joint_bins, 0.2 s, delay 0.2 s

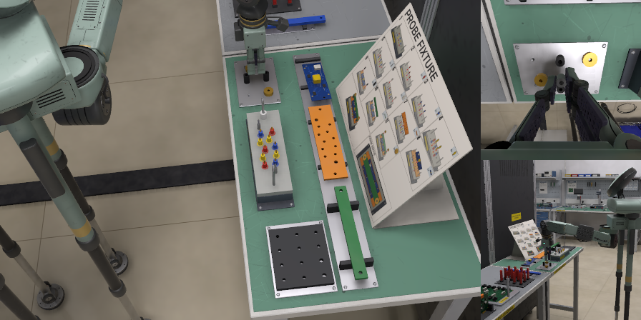R joints -61 107 83 112 71 90 -30, 670 16 865, 0 -1 -100, -39 -92 0, 13. Torso joints 571. Camera 201 -952 1918, 23 55 -81, 89 -45 -6

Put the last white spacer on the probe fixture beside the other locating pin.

136 134 116 127 119 137 145 1 128
